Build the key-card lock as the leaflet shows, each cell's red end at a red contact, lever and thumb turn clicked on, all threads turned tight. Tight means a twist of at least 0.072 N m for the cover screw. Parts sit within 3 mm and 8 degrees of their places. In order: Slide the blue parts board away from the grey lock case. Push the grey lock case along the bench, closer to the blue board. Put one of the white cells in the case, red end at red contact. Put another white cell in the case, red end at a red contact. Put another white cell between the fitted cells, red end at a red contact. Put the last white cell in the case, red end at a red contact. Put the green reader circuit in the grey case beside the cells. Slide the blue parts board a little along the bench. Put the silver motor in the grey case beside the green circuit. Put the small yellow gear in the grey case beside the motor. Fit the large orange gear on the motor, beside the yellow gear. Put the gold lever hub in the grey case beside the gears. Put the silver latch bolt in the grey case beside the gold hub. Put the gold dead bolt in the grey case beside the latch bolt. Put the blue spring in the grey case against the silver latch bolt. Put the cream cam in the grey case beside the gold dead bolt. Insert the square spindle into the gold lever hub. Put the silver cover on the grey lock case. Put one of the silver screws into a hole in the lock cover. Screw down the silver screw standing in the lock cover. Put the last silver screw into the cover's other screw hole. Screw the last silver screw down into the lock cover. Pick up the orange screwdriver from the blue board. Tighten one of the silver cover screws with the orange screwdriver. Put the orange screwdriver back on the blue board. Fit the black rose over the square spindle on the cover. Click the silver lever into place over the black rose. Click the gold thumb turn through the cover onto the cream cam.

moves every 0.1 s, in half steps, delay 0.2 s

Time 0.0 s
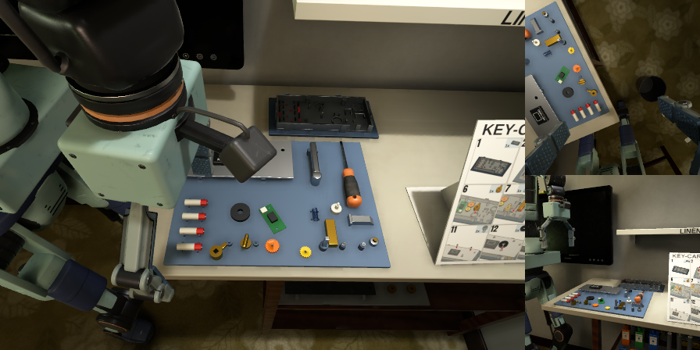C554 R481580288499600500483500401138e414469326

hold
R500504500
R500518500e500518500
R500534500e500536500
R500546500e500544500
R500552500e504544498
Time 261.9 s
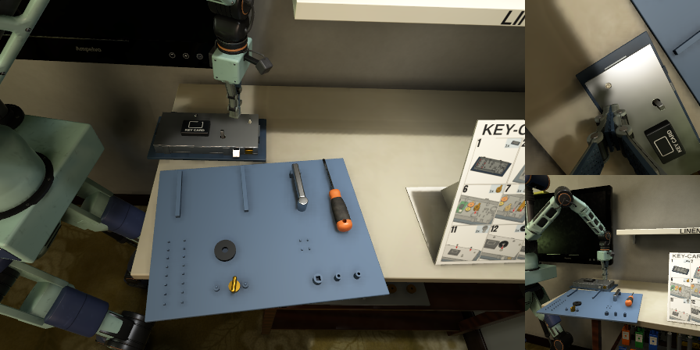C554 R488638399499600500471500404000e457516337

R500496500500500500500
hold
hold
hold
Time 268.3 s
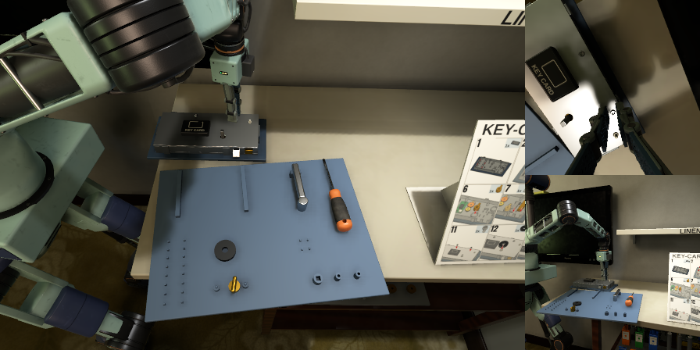C554 R488639399501600500517500599015e475540318

R500502500500544500500
R500502500500584500500e490478510
R500502500500604500500
R500502500500612500500e485470517
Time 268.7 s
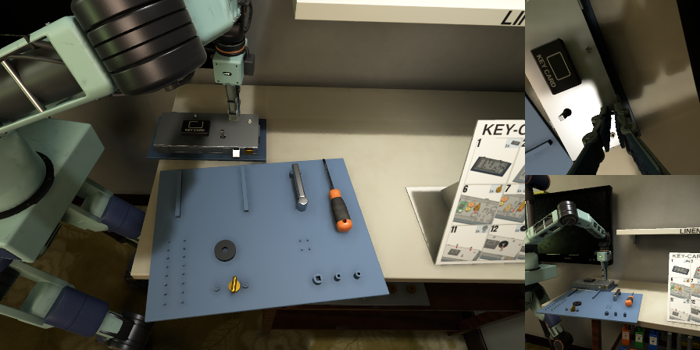C554 R488640399501600500521500598008e475541318

R500502500500614502500
R500502498500614502500
R500502498498612502500e483470521
R500502498498612502500
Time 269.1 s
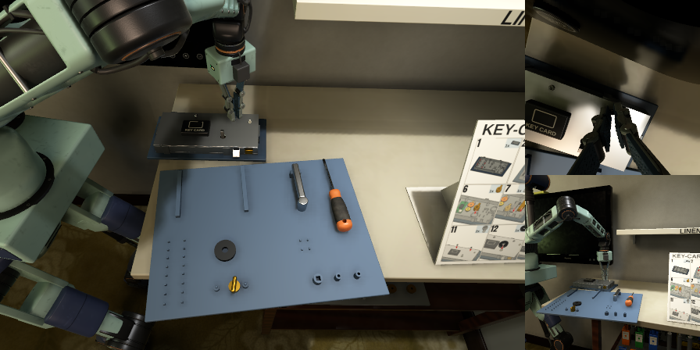C554 R488640399501600500587499549008e472534321

R500502498500614502500e483472521
R500502498500612502500
R500502498500614502500e481474523
R500502498500614502500
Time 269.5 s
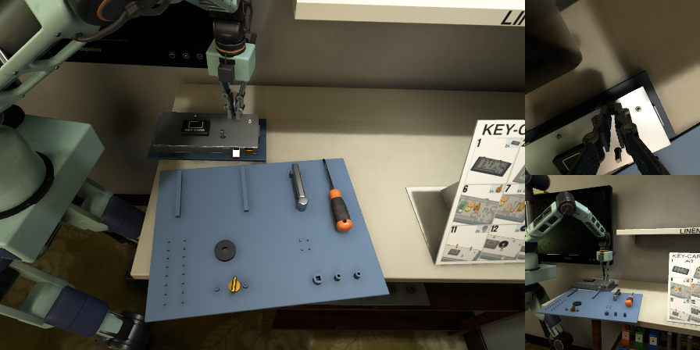C554 R488640399501600499594499466008e468527326

R500502498500612504500
R500502498500612504500e479480525
R500502498500610502500
R500502498500596504500
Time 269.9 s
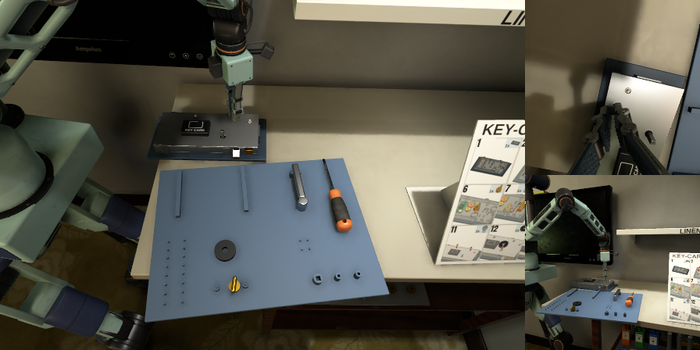C554 R488640399500600500536500407008e462521332

R500502500500572504500e492492512
R500502500500542502500
hold
hold
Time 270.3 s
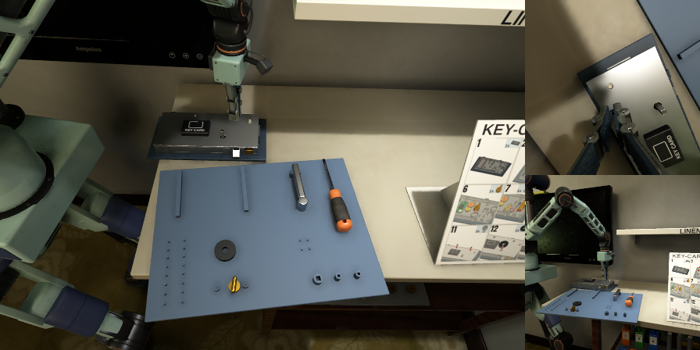C554 R488640399500600499474499404008e458517336

R500502500500470500510
R500502500500438500507
R500502500500412500500
R500502500500394500500e527526471
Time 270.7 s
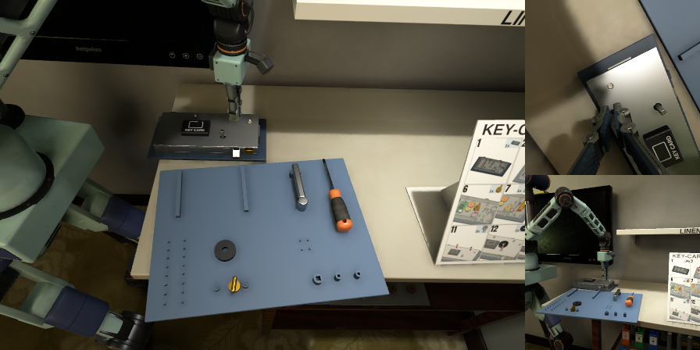C554 R488639399499600499485499401010e458517336

R498502500500386500500
R498502500500384500500
R498504500500384500500e527532471
R498502500500386500500
